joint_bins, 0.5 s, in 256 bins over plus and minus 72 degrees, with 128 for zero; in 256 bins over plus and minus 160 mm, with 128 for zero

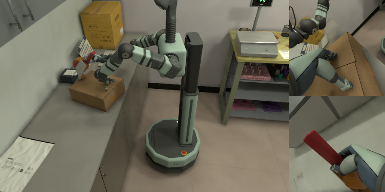R joints 61 36 101 97 -35 16 -61, 628 -24 1109, 48 88 0, 73 -40 55, 15, tips 6 25 103, 14 52 104, 0 54 105, -12 56 102. L joints 124 3 6 87 -40 -32 -69, 502 47 934, 0 -4 -100, 7 100 -4, 81, tips 12 11 102, 18 -89 104, 3 -91 106, -11 -90 102. Torso joints 730. Base. Camera 247 1331 1895, 0 -77 -64, -100 4 -4

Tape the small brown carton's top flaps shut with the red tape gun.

125 127 123 140 117 133 113 2 128 128 128 128 127 127 128 128 128 128 127 127 128 128 128 128 128 128 128 231 128 128 129 128 128 128 129 129 128 128 128 128 128 128 128 128
